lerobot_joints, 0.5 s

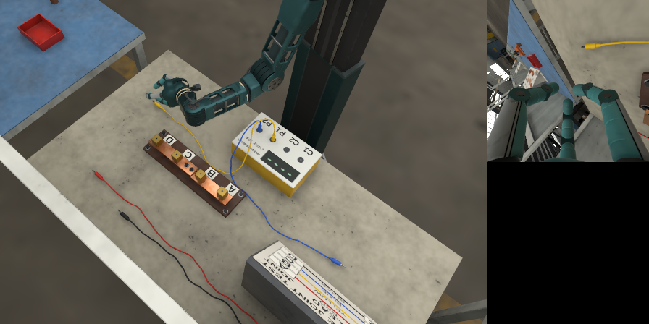R joints 7 12 79 -79 -95 -43, 472 -261 135, 33 -75 -57, 70 60 -38, 24, tips 0 -25 152, 16 9 153, -16 9 153. Torso joints 811. Base. Camera 783 554 1228, -31 -34 -89, -78 62 4
{"j1.pos": 7.1, "j2.pos": 12.1, "j3.pos": 79.5, "j4.pos": -78.8, "j5.pos": -94.7, "j6.pos": -43.0, "grip.pos": 17, "thumb_x.pos": 0.0, "thumb_y.pos": -25.3, "thumb_z.pos": 152.3, "index_x.pos": 15.9, "index_y.pos": 9.2, "index_z.pos": 152.6, "middle_x.pos": -15.6, "middle_y.pos": 9.0, "middle_z.pos": 152.6, "t1.pos": 811.0, "forward.pos": 0.0, "left.pos": 0.0, "turn_left.pos": 0.0}

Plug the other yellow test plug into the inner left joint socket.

{"j1.pos": 5.9, "j2.pos": 10.1, "j3.pos": 76.8, "j4.pos": -84.8, "j5.pos": -88.1, "j6.pos": -58.3, "grip.pos": 17, "thumb_x.pos": 0.0, "thumb_y.pos": -25.1, "thumb_z.pos": 152.6, "index_x.pos": 15.7, "index_y.pos": 9.2, "index_z.pos": 152.6, "middle_x.pos": -15.4, "middle_y.pos": 9.1, "middle_z.pos": 152.6, "t1.pos": 811.0, "forward.pos": -0.1, "left.pos": 0.0, "turn_left.pos": 0.0}
